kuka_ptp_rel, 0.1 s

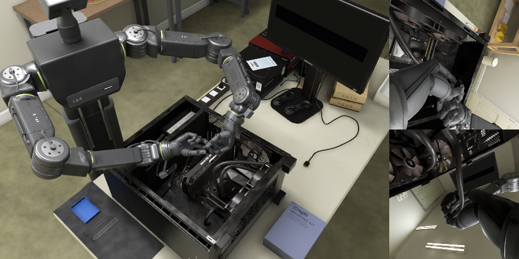R joints 81 7 -114 90 -64 -43 38, 536 200 340, 85 40 34, -38 91 -15, 10, tips 12 27 105, 20 49 106, 5 50 105, -8 34 56, -17 33 50. L joints 70 64 -72 89 127 -61 86, 545 212 344, -6 -100 -7, -38 -4 92, 5, tips 15 -27 104, 13 -51 105, 5 -38 52, -9 -36 47, -18 -35 43. Torso joints 776. Base. Camera 1099 -192 1169, -58 36 -73, 55 83 -2

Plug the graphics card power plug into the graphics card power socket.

R: GRIP(0.0)
R: SET_thumb({thumb_x 0.0, thumb_y -4.3, thumb_z 0.1})
R: SET_index({index_x 0.5, index_y -1.5, index_z 0.8})
R: SET_middle({middle_x 1.0, middle_y 3.9, middle_z 0.7})
L: GRIP(0.0)
